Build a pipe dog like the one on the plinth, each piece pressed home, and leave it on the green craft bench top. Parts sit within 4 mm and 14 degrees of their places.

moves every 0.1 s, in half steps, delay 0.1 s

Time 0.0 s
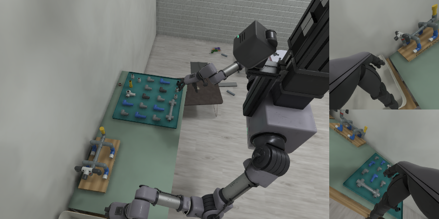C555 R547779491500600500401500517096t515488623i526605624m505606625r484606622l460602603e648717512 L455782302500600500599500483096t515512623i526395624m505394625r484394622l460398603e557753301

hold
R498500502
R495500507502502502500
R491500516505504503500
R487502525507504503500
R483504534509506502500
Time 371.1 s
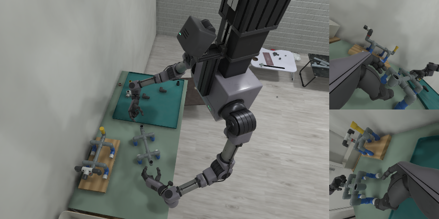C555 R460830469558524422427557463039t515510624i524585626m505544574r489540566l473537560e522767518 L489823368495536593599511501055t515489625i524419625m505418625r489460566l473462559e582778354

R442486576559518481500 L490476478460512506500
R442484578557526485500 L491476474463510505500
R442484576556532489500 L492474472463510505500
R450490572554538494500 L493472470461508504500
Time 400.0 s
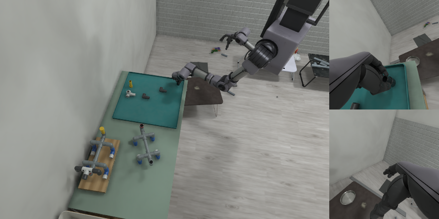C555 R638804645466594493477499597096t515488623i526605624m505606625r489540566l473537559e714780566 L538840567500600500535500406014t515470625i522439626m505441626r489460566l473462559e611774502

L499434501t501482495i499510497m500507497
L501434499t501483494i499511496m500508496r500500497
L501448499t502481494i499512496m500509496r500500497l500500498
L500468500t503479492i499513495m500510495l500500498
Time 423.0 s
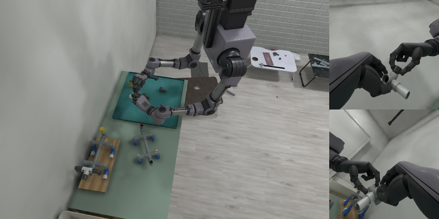C555 R459783491461543419480410462020t514527624i522563626m505563626r488543556l472540550e558780562 L459786477434546559539588474024t515474625i522434625m505436625r489460566l473463559e577779456

Lt499500500i500499500m500505500
Lt500496499i500502499m500501499
Lt501488497i500505499m500504498r500500498l500499499
Lt502480494i499509497m500507496r500500497l500500497
Lt501485496i499507499m500506498
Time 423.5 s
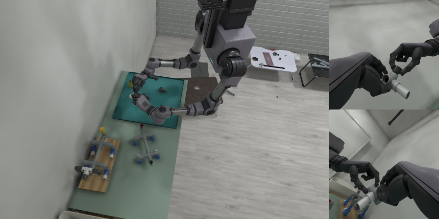C555 R459783491461543419480410462020t514528624i522563626m505563626r488543556l472540550e558780562 L459786477434546559539588474022t515472624i522434625m505437625r489460565l473462559e577779456

Lt501485496i499508498m500507497r500500497l500500498
Lr500500497l500500498
Ll500500498
Lt502484496r500500497l500500498
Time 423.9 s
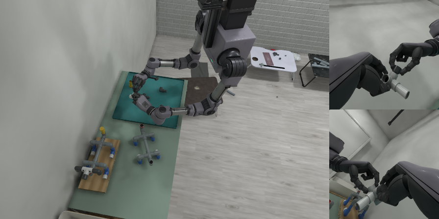C555 R459783491461543419480410462020t514528624i522563626m505563626r488543556l472540550e558780562 L459786477434546559539588474021t515472624i522435625m505437625r489460561l473463556e577779456

Rt501517495i499492497m500493497 Lt502484495i499509497m500508497l500499498
R498500500t500506499i500497499m500497499 Lt502483495r500499497l500499498
R498500498t500499500i500501500m500501500 Ll500499498
R500500500 Lt502482495r500499498l500499498
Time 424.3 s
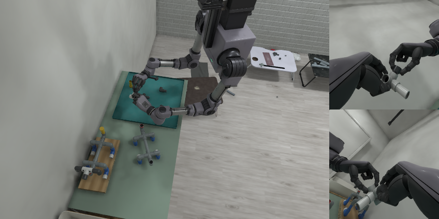C555 R459783491461543419480410462021t514527624i522563626m505563626r488543556l472540550e558779562 L459786477434546559539588474020t515472624i522435625m505438625r489460559l473462553e577779456

Rt500499500i500501500m500501500 Lr500499498
R502500502i500501500m500501500 Li499509498m500508497r500499499l500499499
R501498504t500498500i500503500m500503500
R504496511t501494499i501508499m500508499r500499503l500499503 Lt502481494i499510497r500499500l500499499
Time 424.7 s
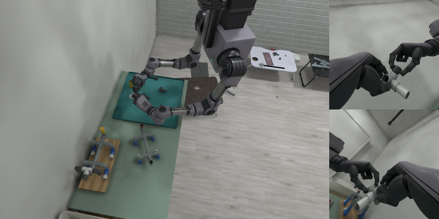C555 R459783491461543419480410462025t514525625i522565626m505565626r488543556l472540550e558780562 L459786477434546559539588474020t515472624i522435625m505438625r488458556l472461551e577779456

R508496522502502498500t501492500i501510500m500510499r500499505l501498505 Lm500509496
R511506530507502495500t501491500i501511500m500511499r500499506l501498507 Lt503480494
R512520537512502490500t501490500i501510500m500510500r500499506
R508540542519504485500t500490500i501510500m500510500r500499505l500500504
